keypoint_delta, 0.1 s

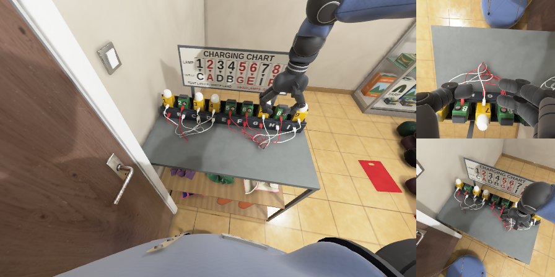R 282 436 482, 0 100 0, -98 0 18, 40, tips 0 -32 159, 15 30 160, -15 31 160. Base. Camera 711, 0 79 62, 100 0 0

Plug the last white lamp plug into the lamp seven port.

done
